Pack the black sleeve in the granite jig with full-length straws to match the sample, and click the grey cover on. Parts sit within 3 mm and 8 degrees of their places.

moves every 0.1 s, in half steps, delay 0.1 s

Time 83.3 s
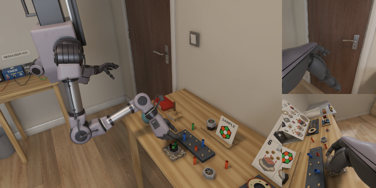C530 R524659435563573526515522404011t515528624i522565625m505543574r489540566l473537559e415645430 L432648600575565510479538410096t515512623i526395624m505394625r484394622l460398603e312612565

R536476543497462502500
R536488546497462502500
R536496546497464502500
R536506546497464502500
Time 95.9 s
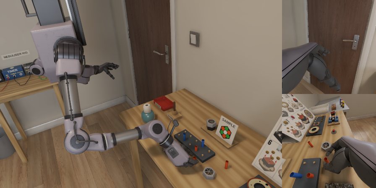C530 R538677409560572535527522406012t515528624i522566626m505544574r489540566l473538559e422633401 L432648600575565510479538410096t515512623i526395624m505394625r484394622l460398603e312612565

hold
hold
Rt500502500i500498500
Rt500505500i500495500
hold
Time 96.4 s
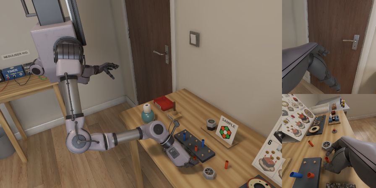C530 R538678409561572534527522406010t515529624i522564626m505544574r489540566l473538559e422633401 L432648600575565510479538410096t515512623i526395624m505394625r484394622l460398603e312612565

Rt500504500i500495500
Rt500503500i500495500
Rt500503500i500495500
Rt500504500i500494500
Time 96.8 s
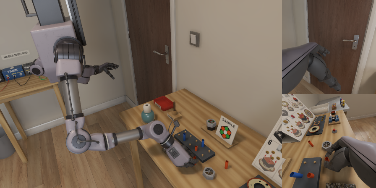C530 R538678409561572534527522406002t515533624i521558626m505544574r489540566l473538559e422633401 L432648600575565510479538410096t515512623i526395624m505394625r484394622l460398603e312612565

Rt500501500i500497499
Rt501505498i500494497m500500498r500500498l500500498
R500502500t501506498m500500497r500500497
Rt501508498i500493498m500500497r500500497l500500497
